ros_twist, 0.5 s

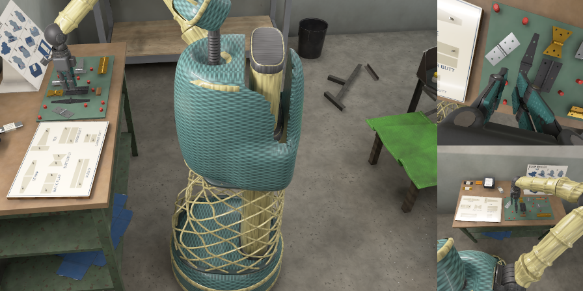R 677 -200 127, 0 1 -100, 11 -99 -1, 20. Base. Camera -41 1354 1208, 4 -74 -67, -100 -5 0

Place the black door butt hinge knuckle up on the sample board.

twist: {linear: {x: 0.029, y: -0.136, z: -0.088}, angular: {x: 0.00, y: 0.00, z: 0.05}}
gripper: {position: 0.020}
cmd_vel: {linear: {x: 0.000, y: 0.000}, angular: {z: 0.000}}
